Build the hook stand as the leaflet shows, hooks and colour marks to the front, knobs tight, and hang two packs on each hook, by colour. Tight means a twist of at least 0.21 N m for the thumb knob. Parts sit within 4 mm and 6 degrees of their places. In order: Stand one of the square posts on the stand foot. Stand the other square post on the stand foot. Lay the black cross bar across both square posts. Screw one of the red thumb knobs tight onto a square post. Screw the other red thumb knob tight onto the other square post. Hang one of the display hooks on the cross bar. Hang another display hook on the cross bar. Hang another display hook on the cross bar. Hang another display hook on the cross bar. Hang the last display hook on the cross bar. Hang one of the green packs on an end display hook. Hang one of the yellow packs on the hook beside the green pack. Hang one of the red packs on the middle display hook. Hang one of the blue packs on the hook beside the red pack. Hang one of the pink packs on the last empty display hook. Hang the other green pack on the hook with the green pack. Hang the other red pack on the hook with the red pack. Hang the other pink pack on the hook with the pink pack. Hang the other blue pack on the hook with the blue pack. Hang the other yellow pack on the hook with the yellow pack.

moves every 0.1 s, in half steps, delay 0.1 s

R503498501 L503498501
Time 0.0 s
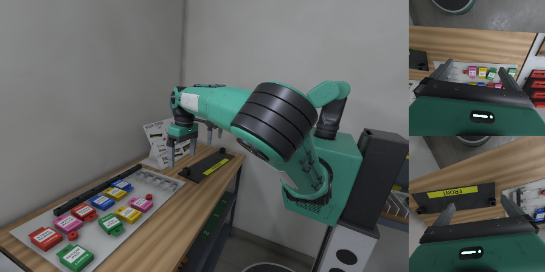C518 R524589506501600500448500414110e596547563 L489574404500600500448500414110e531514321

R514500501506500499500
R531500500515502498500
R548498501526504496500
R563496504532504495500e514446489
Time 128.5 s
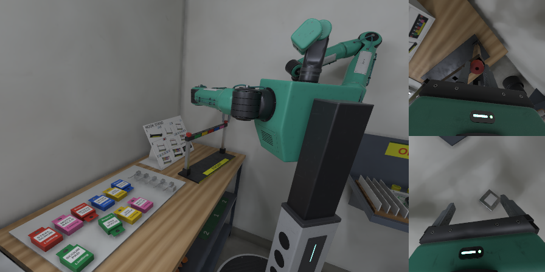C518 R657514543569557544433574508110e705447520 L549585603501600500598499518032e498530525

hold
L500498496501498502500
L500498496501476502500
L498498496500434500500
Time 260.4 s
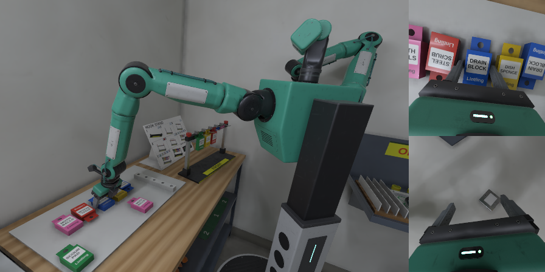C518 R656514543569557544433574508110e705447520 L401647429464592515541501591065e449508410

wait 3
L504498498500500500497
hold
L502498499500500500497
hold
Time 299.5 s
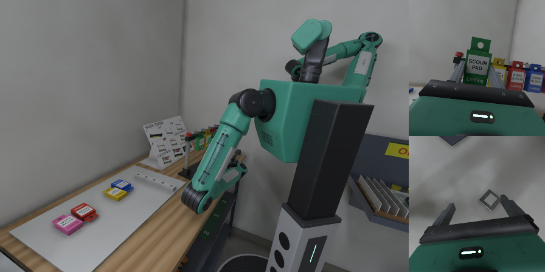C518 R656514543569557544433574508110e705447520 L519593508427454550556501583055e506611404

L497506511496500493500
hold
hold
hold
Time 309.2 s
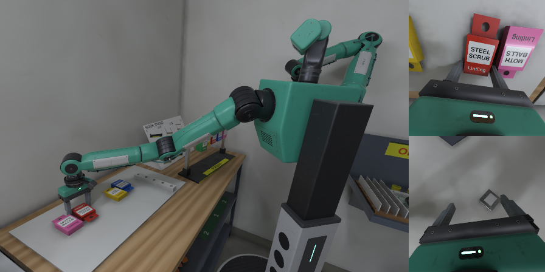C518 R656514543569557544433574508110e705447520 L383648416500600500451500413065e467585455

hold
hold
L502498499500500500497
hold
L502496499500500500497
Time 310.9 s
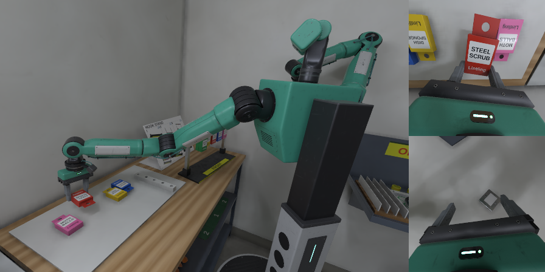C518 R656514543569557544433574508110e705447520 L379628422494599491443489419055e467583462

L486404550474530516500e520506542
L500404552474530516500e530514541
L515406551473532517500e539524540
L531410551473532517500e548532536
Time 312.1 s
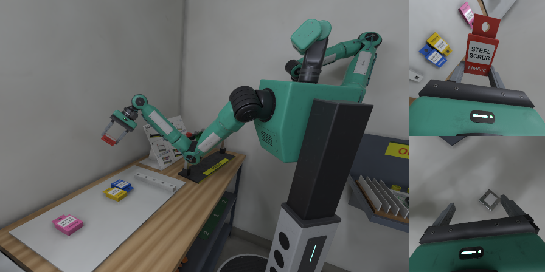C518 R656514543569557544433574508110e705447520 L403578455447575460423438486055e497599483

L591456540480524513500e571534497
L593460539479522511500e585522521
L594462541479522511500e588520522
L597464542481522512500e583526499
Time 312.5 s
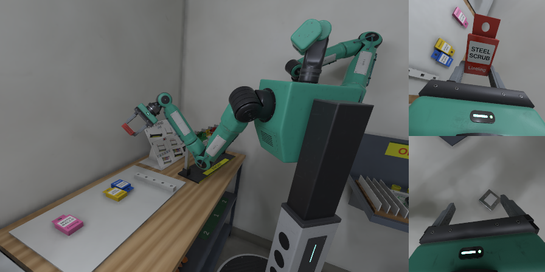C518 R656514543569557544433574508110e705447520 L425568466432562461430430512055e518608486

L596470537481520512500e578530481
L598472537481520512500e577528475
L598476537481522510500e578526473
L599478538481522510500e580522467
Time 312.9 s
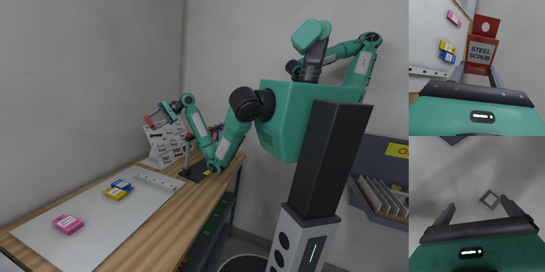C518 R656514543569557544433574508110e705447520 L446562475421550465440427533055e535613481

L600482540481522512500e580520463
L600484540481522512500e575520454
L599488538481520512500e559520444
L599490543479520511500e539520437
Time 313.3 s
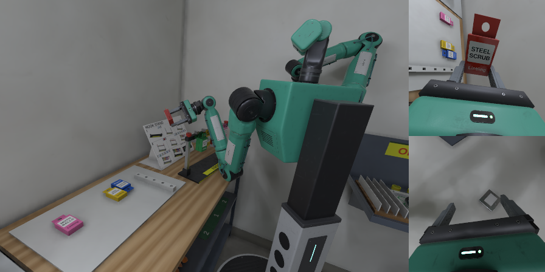C518 R657514543569557544433574508110e705447520 L465558484413540472451428550055e547617475

L600496545479522511500e519520433
L599498543480522513500e523516436
L598502541481522512500e518514443
L598506541481524512500e518510448
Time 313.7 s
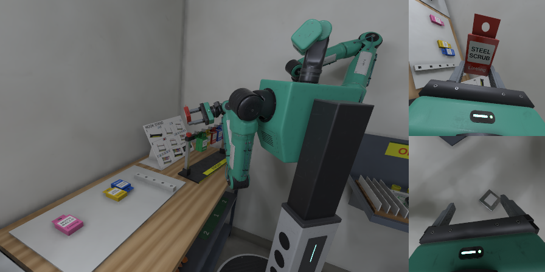C518 R657514543569557544433574508110e705447520 L489557496405527483469434569055e556621459

L599510543480524513500e518506452
L599514547477524512500e507504458
L596518549478524514500e506502463
L593528553478526514500e512502462
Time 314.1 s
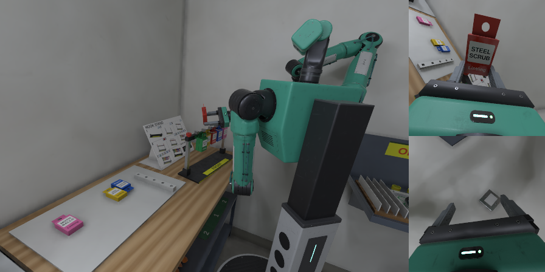C518 R657514543569557544433574508110e705447520 L508559505402518496486443581055e558622451

L591534554476528515500e513502464
L588542556474528516500e506502468
L582552557474530516500
L570560560474530516500
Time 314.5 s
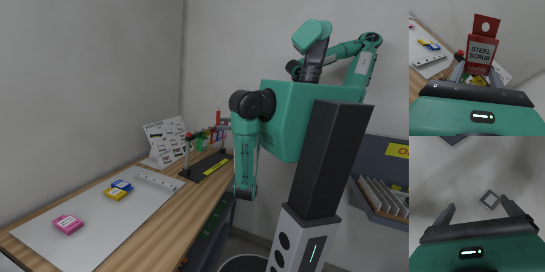C518 R657514543569557544433574508110e705447520 L530568519402507517513460591055e560623442

L559572564473532517500
L542584564473532517500
L525592561473532517500
L510596558474530516500e442504481
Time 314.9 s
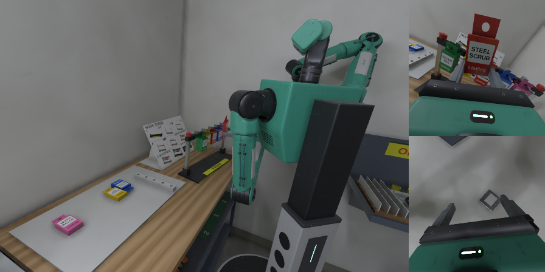C518 R657514543569557544433574508110e705447520 L540583532406501535534479592055e557624437

L496594552476528515500e438504485
L487578541481524510500e447502489
L487556527488516507500
L491532514493508504500
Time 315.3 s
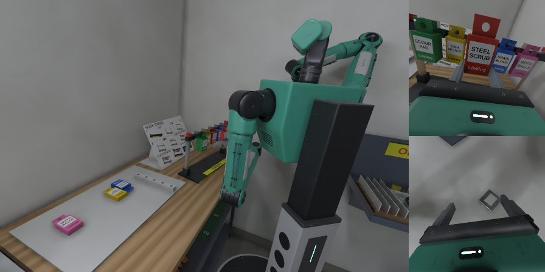C518 R656514543569557544433574508110e705447520 L539602543415499553553498585055e544624433

L496512505496504502500
hold
hold
hold
hold
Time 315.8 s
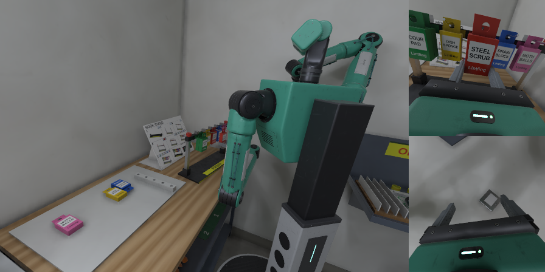C518 R657514543569557544433574508110e705447520 L538604544416499554554500584055e542624433

hold
L498500496
hold
L498498496
L498498496
hold
L497498499
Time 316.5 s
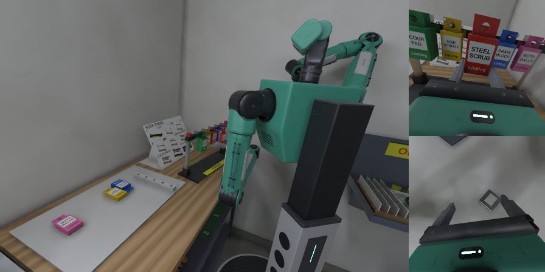C518 R657514543569557544433574508110e705447520 L538604543416499554554500584055e542624433

L487498505500502500500
L476498510
L474500511501502497500
L475502513
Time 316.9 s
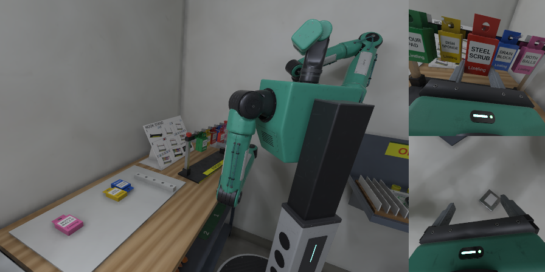C518 R657514543569557544433574508110e705447520 L535604545417500555555500583055e541624433

L477506512
L479508511
L482508509
L484506508
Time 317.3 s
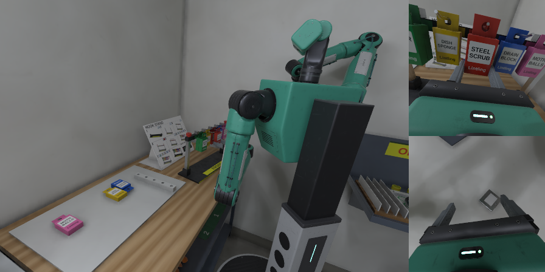C518 R657514543569557544433574508110e705447520 L529606548417500556556499583055e538624435

L491504505
hold
hold
hold
hold
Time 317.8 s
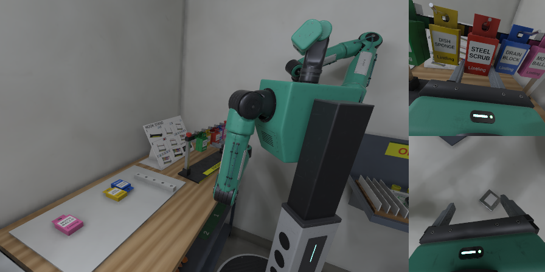C518 R657514543569557544433574508110e705447520 L528606549417500556556499583055e537624435

L499498498500500500510
hold
hold
hold
L502498495
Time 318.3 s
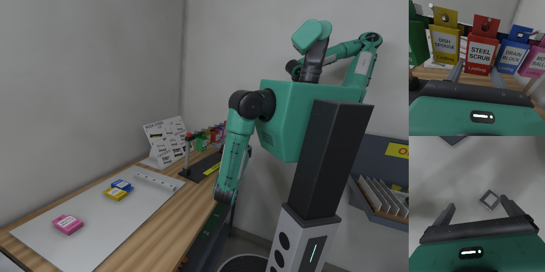C518 R657514543569557544433574508110e705447520 L528606549417500556556499583065e537624435

L515500485
L530498475501500502500e508500489
L543492462503500505500e509500482
L549484452507502512500
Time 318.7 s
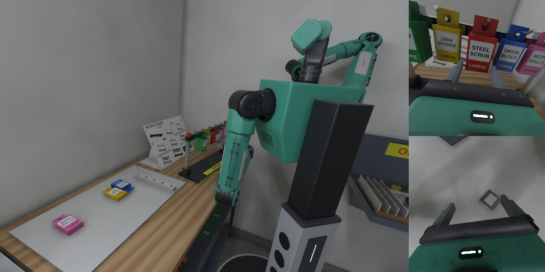C518 R657514543569557544433574508110e705447520 L533606546417499556556500583065e539624432

L538474448513502520500
L521464453518502529500
L511460456519502533500
L509458457519504533500
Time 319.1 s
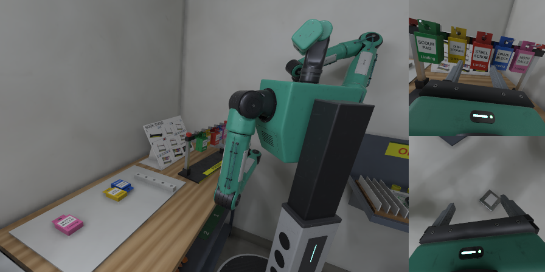C518 R657514543569557544433574508110e705447520 L540601537419483556557501582065e537624427

L509460457519504533500
L508462455521502532500
L505464454521502532500
L505464454519504533500e443486494
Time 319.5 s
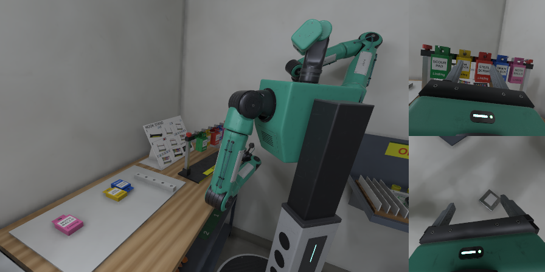C518 R657514543569557544433574508110e705447520 L543593528428456554558504581065e527622423

L506466456519504533500
L505468457520502534500
L504470455520502534500
L502470456519502533500
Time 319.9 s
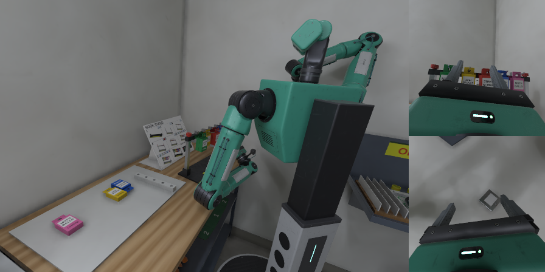C518 R656514543569557544433574508110e705447520 L544585517446430547559508580065e512618421

L501472454521504532500
L501474454521504532500
L499476455519502533500
L499478455519502533500
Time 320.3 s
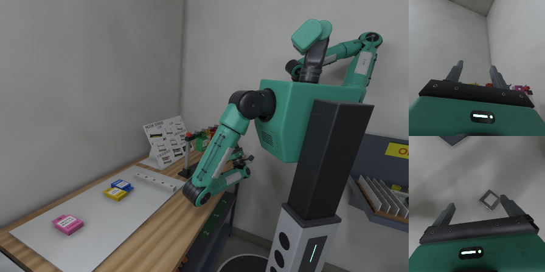C518 R657514543569557544433574508110e705447520 L545580509464415538559511580065e503614419

L498480454519504533500
L496482454519504533500
L495484455521502532500
L495486455521502532500
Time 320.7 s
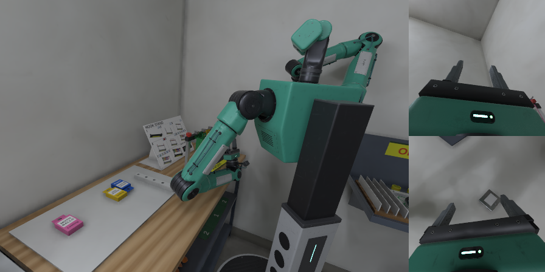C518 R656514543569557544433574508110e705447520 L544576500487404526558514580065e491607417

L493488456519504533500
L490490455519504533500
L489492454521502532500
L487492455521502532500
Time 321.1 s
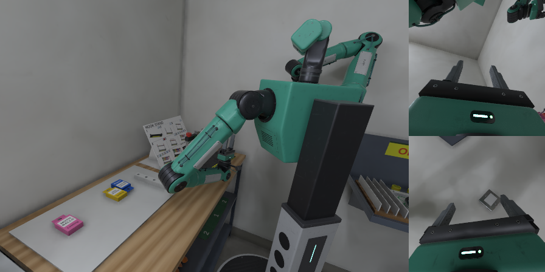C518 R656514543569557544433574508110e705447520 L542573489515402510555517581065e477595415

L486494456519504533500
L483498455519504533500
L483500455519504533500
L481502456519504533500
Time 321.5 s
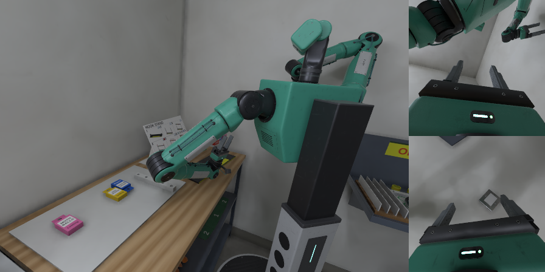C518 R656514543569557544433574508110e705447520 L539573479539408496553519583065e466582414

L479502457521504532500
L480504461519502528500
L487504475512502519500
hold
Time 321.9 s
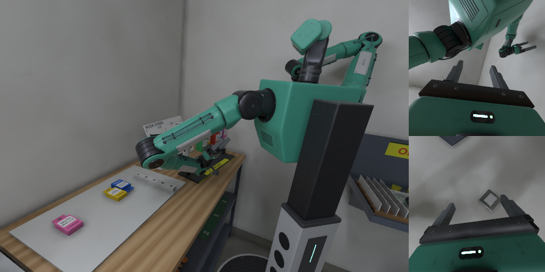C518 R656514543569557544433574508110e705447520 L534574471559421484550520584065e458569412

L503498496
hold
hold
hold
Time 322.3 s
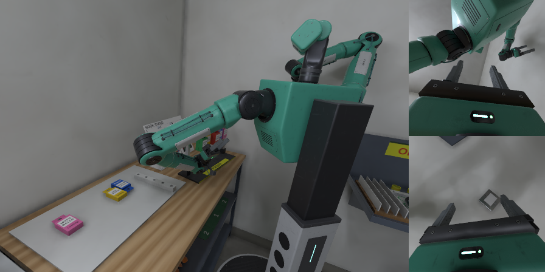C518 R656514543569557544433574508110e705447520 L534574470559421483550520584065e458569412

L504500500
hold
hold
L504498498
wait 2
L490502481507500514500
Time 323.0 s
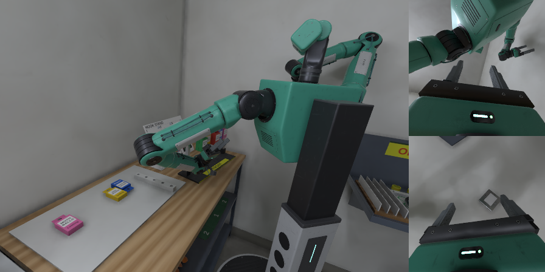C518 R656514543569557544433574508110e705447520 L535574471559421483550520584065e458570412

L476506463517502527500
L468510456519502533500
L467512459519502533500
L466514457519504533500
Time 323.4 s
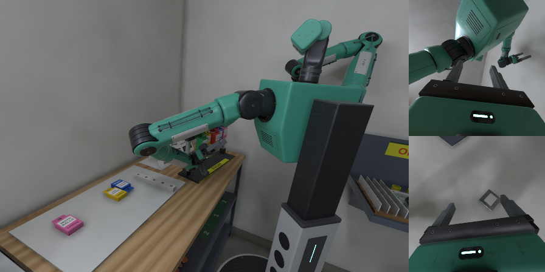C518 R656514543569557544433574508110e705447520 L530575464571434476548520586065e453558411

L464516458519504533500
L461516460519504533500
L458518459521504532500
L455522458521504532500
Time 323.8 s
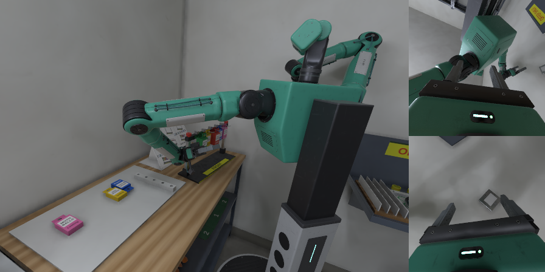C518 R656514543569557544433574508110e705447520 L520580454585461466544520588065e448532413

L452524460519504533500
L450524461518504534500
L447524460519504533500
L443526460519504533500
